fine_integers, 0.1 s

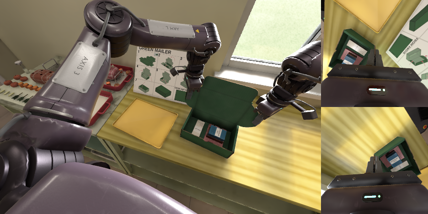R 589 -153 1028, -2 0 -100, -85 53 1, 2. L 589 148 1029, -2 0 -100, 84 54 -2, 2. Base. Head 30 49. Camera 126 39 1474, 57 33 -76, 50 -87 0
58935,-15348,102787,15186,-27295,-89,209,58887,14817,102857,-15000,-27399,188,208,0,0,0,5222,8516

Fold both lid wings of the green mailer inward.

58219,-14803,102919,12874,-28455,-117,1,58184,14303,102888,-12670,-28523,30,0,9,-11,-4,5194,8520
